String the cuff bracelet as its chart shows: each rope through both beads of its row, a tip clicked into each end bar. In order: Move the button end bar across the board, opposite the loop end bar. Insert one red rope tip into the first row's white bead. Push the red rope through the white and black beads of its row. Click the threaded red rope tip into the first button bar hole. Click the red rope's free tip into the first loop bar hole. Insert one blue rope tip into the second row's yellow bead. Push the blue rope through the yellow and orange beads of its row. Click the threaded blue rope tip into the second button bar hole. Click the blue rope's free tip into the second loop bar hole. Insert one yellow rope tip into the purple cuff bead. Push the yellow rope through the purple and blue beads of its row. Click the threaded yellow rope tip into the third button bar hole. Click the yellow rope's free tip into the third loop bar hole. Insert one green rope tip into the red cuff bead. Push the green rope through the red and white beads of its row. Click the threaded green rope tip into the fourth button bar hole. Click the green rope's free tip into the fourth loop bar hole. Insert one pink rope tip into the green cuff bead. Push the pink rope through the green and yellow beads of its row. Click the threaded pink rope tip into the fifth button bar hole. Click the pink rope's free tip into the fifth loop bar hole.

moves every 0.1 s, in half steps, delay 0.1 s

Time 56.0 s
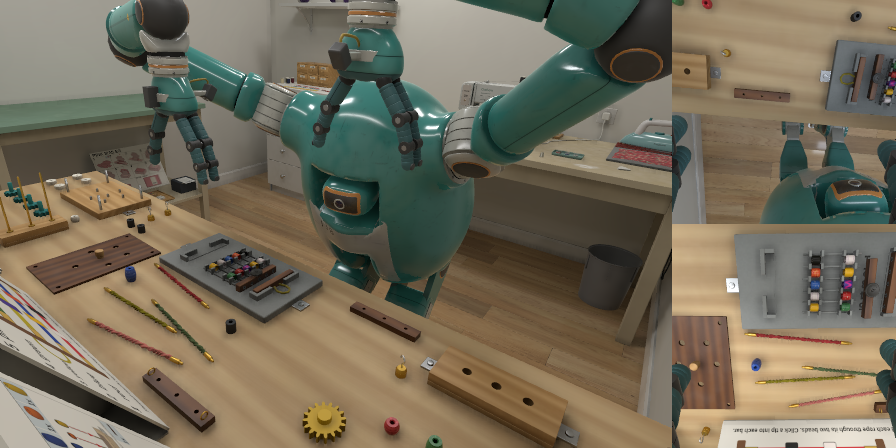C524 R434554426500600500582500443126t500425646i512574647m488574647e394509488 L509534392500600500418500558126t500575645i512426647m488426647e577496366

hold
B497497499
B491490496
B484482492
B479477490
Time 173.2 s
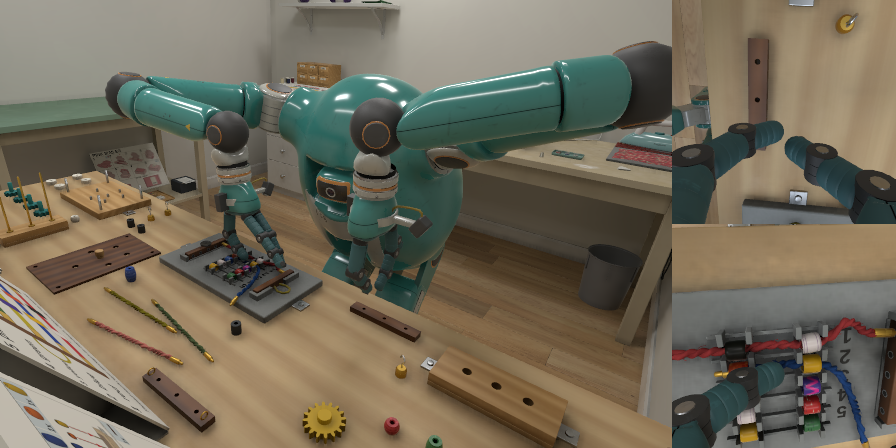C524 R461598428511599491579486440085t500491643i512582643m488603628e393533477 L515584386504600505439506421048t500509645i512491646m488397628e586510377

R514502489
R509512492t500500501
R501514499e500504497
R496510504e498496504
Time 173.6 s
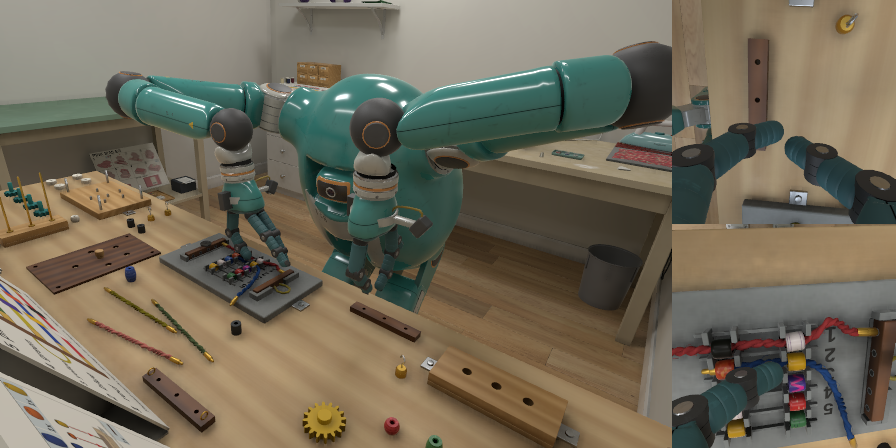C524 R463598427511599491579486440085t500491643i512582643m488603628e395534474 L515584386504600505439506421048t500509645i512491646m488397628e586511377

R493504507t500499500e495496510
R490504507
R490502507t500499500
R496488504
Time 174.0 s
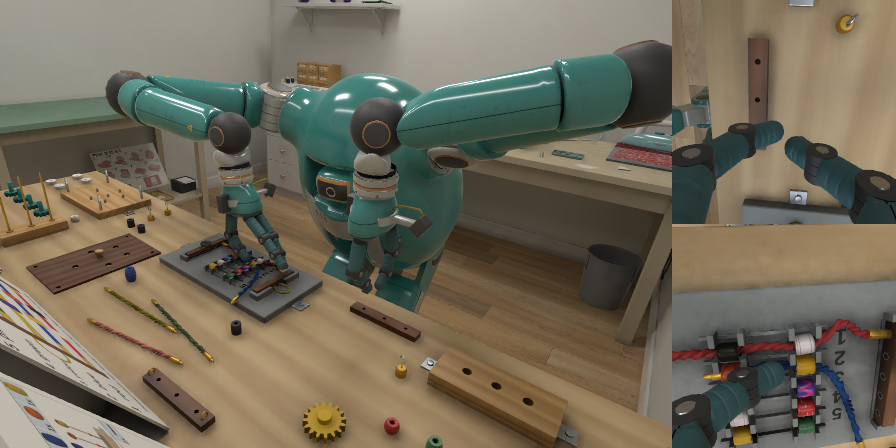C524 R461599428511599491579486440084t500492642i512582643m488603628e393534477 L515584386504600505439506421048t500509645i512491646m488397628e586510377

R503480500t500499501
R510486493
R513500488
R509512492
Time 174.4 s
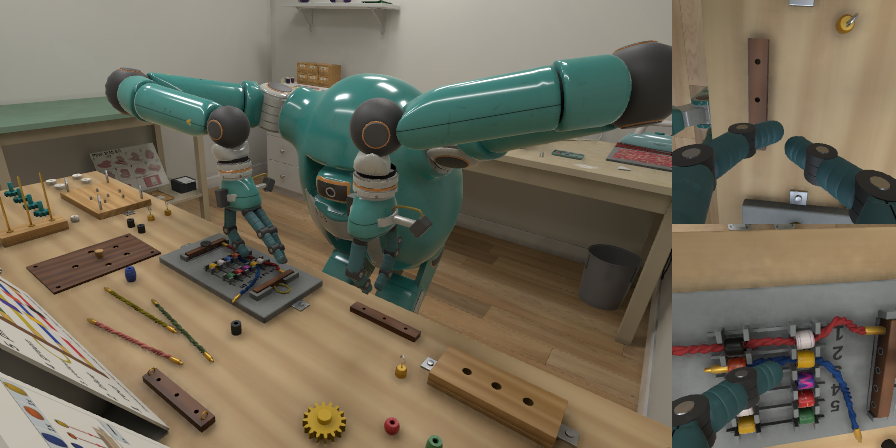C524 R462597427511599491579486440085t500491644i512582643m488603628e394533475 L515584386504600505439506421048t500509645i512491646m488397628e586510377

R501516499
R496512504
R493506507
R490502507
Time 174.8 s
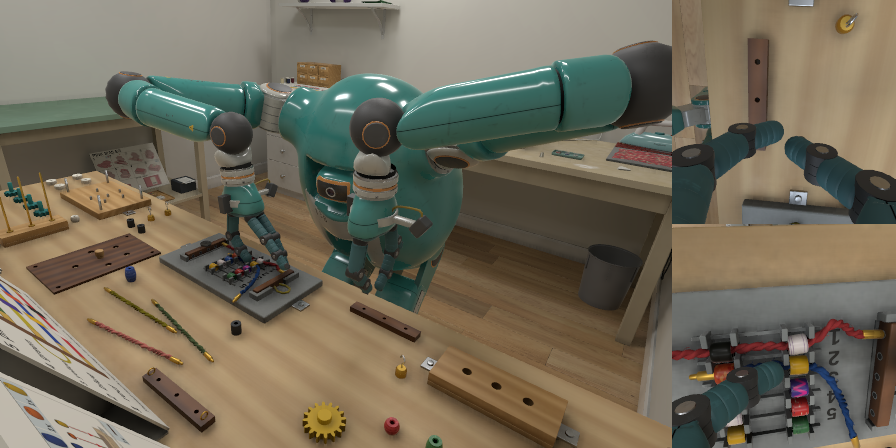C524 R462599427511599491579486440084t500492643i512582643m488603628e394534475 L515584386504600505439506421048t500509645i512491646m488397628e586510377

R490500507
R496490504
R501480499t500498501
R509486492t500499500
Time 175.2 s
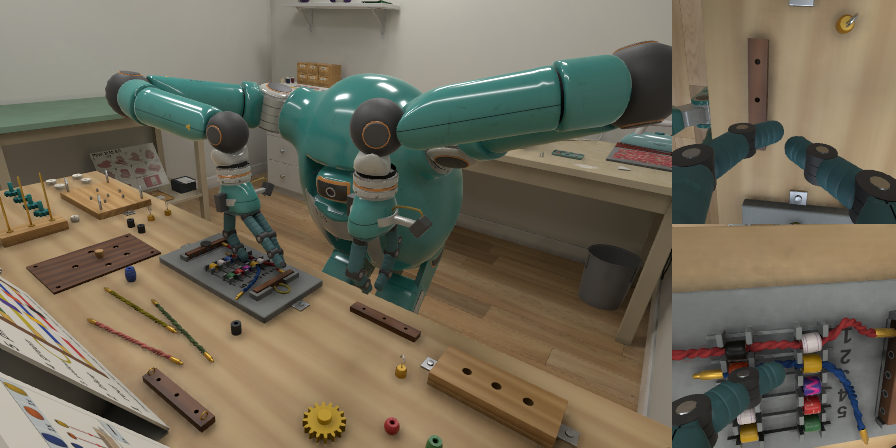C524 R461598428511599491579486440084t500491643i512582643m488603628e393533477 L515584386504600505439506421048t500509645i512491646m488397628e586510377

R514500489t500499500
R510512493
R501516499
R496512504
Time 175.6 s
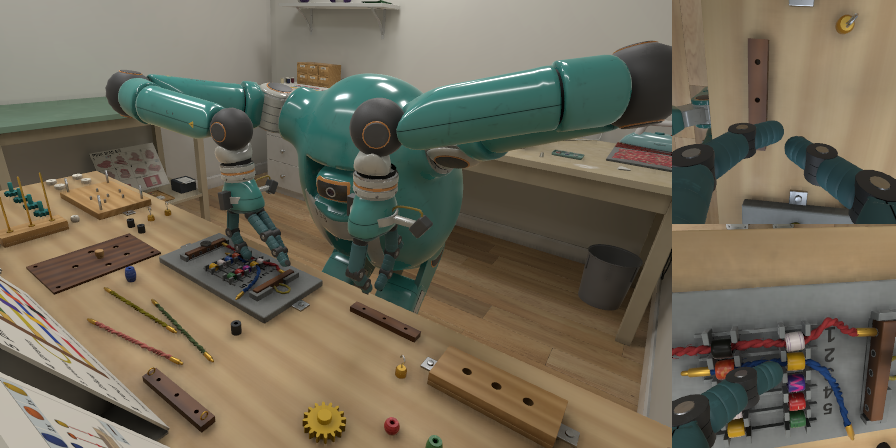C524 R463598427511599491579486440085t500490644i512582643m488603628e395534474 L515584386504600505439506421048t500509645i512491646m488397628e586510377

R491504505
R490502507
R491500508
R494486505
